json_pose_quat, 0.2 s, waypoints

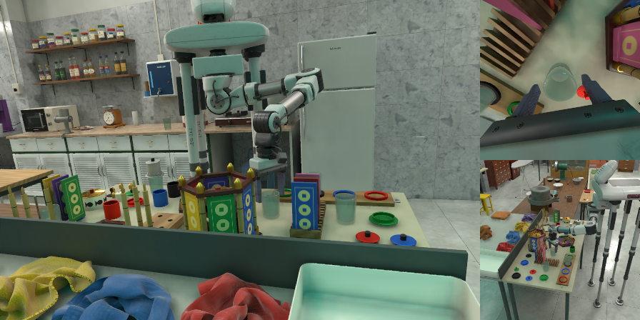R 638 150 71, 0 -1 -100, 58 -81 1, 81. Base. Camera 1581 83 416, -97 -2 -24, 0 100 -8
{"arm": {"position": [0.638, 0.150, 0.071], "rotation": [0.004, 0.952, 0.306, 0.000], "gripper": 0.081}, "base": [0.000, 0.000, 0.000]}

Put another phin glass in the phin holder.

{"arm": {"position": [0.638, 0.150, 0.062], "rotation": [0.003, 0.952, 0.305, 0.001], "gripper": 0.054}}
